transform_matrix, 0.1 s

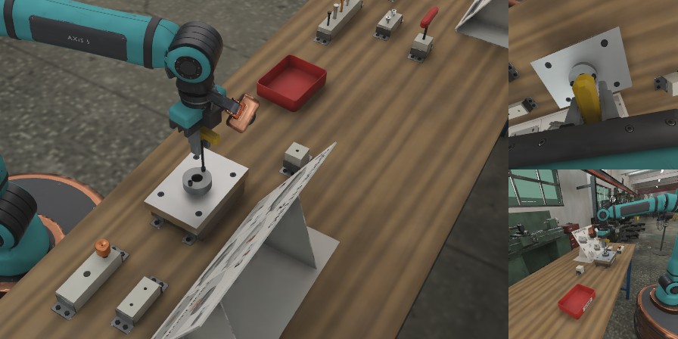R 450 362 153, 1 0 -100, -27 96 -1, 17. Camera 1228 -81 1041, -55 41 -73, 58 82 2
matrix: -0.964 -0.266 0.006 0.450 -0.266 0.964 -0.004 0.362 -0.005 -0.006 -1.000 0.153; gripper: 0.017

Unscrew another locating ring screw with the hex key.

matrix: -0.683 -0.731 0.001 0.451 -0.731 0.683 0.006 0.361 -0.005 0.003 -1.000 0.151; gripper: 0.001
